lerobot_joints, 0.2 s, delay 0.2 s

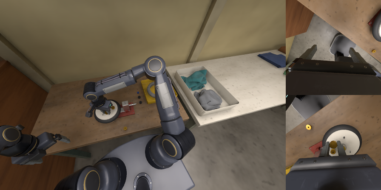R joints -9 61 53 92 -59 78 -65, 393 87 933, 0 0 -100, 54 84 -1, 25. L joints 0 -15 -17 129 -27 62 16, 252 338 991, 0 0 -100, 36 -93 0, 110. Torso joints 504. Base. Camera 40 -27 1509, 55 -23 -80, -38 -92 0
{"right_j1.pos": -9.0, "right_j2.pos": 60.9, "right_j3.pos": 53.4, "right_j4.pos": 92.0, "right_j5.pos": -59.3, "right_j6.pos": 77.6, "right_j7.pos": -65.3, "right_grip.pos": 22, "left_j1.pos": -0.1, "left_j2.pos": -14.5, "left_j3.pos": -17.4, "left_j4.pos": 128.6, "left_j5.pos": -26.8, "left_j6.pos": 61.6, "left_j7.pos": 15.9, "left_grip.pos": 100, "t1.pos": 503.7, "forward.pos": 0.0, "left.pos": 0.0, "turn_left.pos": 0.0}

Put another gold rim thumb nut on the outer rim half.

{"right_j1.pos": -8.7, "right_j2.pos": 67.9, "right_j3.pos": 59.4, "right_j4.pos": 76.6, "right_j5.pos": -65.3, "right_j6.pos": 87.2, "right_j7.pos": -124.1, "right_grip.pos": 0, "left_j1.pos": -0.1, "left_j2.pos": -14.7, "left_j3.pos": -17.3, "left_j4.pos": 128.5, "left_j5.pos": -26.7, "left_j6.pos": 61.9, "left_j7.pos": 15.9, "left_grip.pos": 100, "t1.pos": 502.4, "forward.pos": 0.0, "left.pos": 0.0, "turn_left.pos": 0.0}
